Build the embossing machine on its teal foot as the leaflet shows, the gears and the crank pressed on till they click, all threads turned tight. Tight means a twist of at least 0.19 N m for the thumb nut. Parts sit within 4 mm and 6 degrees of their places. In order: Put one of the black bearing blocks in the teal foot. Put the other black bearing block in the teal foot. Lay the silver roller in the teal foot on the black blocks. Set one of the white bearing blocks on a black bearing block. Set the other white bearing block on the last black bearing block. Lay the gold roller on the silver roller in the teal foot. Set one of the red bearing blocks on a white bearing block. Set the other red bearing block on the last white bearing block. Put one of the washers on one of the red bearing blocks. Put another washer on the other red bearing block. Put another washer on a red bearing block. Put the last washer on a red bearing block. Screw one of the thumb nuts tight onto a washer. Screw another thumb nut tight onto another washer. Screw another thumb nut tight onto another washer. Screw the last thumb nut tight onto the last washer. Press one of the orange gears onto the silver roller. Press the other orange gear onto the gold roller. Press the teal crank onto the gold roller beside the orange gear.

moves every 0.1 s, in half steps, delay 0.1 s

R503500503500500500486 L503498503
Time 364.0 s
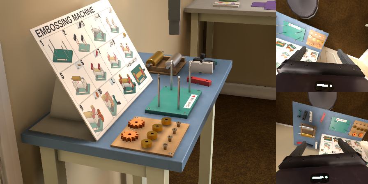C523 R525544554500600500495500400110e588447601 L517551451500600500494500400110e588467429

R507510508500510500500 L505504496
R515526517500526500500 L507514486
R525546526500546500500e472522544 L509526474
R535564536500564500500e451544572 L511536461
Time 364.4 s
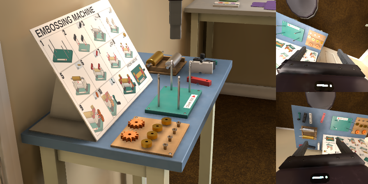C523 R527548556500600500480500402096e587448603 L518553449500600500494500400110e589468428

R540578545500576500500e445556580 L513540457
R542584548500582500500e451562575 L513538460
R544586547500586500500e454572572 L511530467
R544588547500586500500e460576567 L509520476
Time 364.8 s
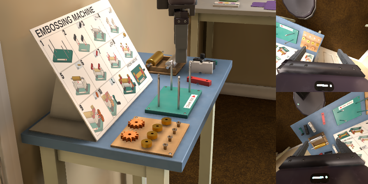C523 R536566566501600500429500430096e577459619 L520562439500600501494501400110e591473423

R544586547501586502500e466580564 L506510489
R544586547501586502500e472588562
R545586548500586500500e484586557
R544586547500584500500e492586555
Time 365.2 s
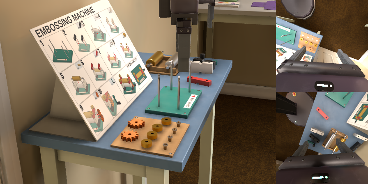C523 R545586576500600500401500488096e570477635 L520564437500600501494501400110e592475421

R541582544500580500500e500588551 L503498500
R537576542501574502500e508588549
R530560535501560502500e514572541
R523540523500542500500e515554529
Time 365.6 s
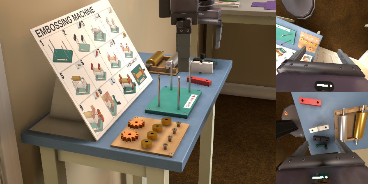C523 R553603585500600501411500546096e570497646 L520564437500600500494500400110e592474421

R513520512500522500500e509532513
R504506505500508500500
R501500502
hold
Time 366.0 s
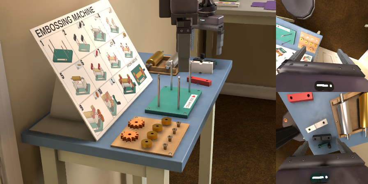C523 R555607588500600500419500559096e573505650 L520564437500600500494500400110e592475421

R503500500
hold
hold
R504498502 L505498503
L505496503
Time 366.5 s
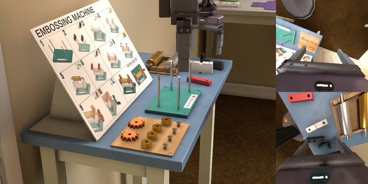C523 R555608587501600500419500559096e573505650 L520564437500600500494500400110e592475421

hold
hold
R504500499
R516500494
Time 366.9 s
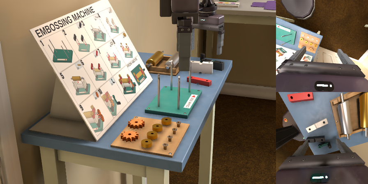C523 R556607588501600500419500559096e573504651 L521564437500600500494500400110e592475421

R530500489500500503500
R533500489
R529500491
R516498494
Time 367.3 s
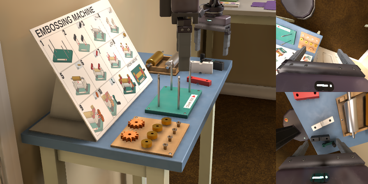C523 R561608585499600500419499558096e572505650 L521564437500600500494500400110e592475421

hold
hold
R501500502
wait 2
R501512502
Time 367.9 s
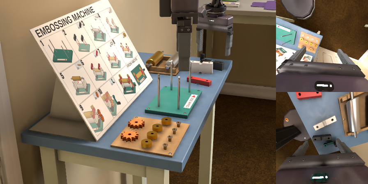C523 R562608585499600500419499559096e572505650 L521564437500600500494500400110e592475421

R501528502499498498500
R501538502e493528498
R501540502e494542500
R501534502
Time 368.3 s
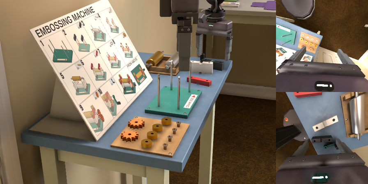C523 R562613585500600500418500558096e571509649 L521564437500600500494500400110e592474421

R503524503
R503510500
hold
hold
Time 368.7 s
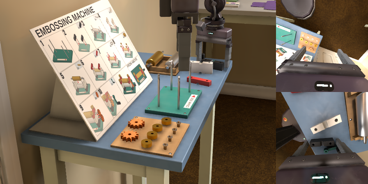C523 R562619585500600500418500558096e570514649 L521564437500600500494500400110e592475421

R501500502500500500479
hold
hold
hold
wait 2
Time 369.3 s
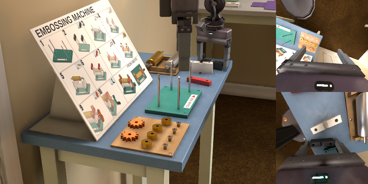C523 R562619585500600500418500558080e570514649 L521564437500600500494500400110e592475421

hold
hold
R501484502500500500495
R502468499
R498448491
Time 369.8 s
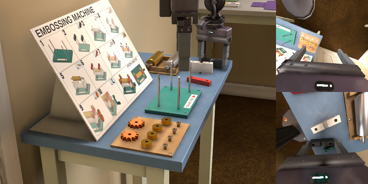C523 R562616585500600500418500558079e571513649 L521564437500600500494500400110e592475421

R490434480500498500500
R475438456500494500500
R463450434500490500500
R455460422500488500500e441472427
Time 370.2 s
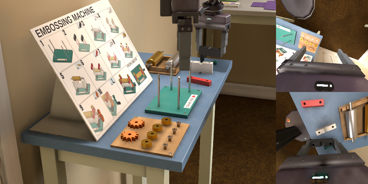C523 R558604577500600500417500555079e568507646 L521564437500600500494500400110e592475421

R454468418500490500500e444470418
R456470416498490501500e454458415
R454470418498488501500e463462415
R454468421498488501500e470478417
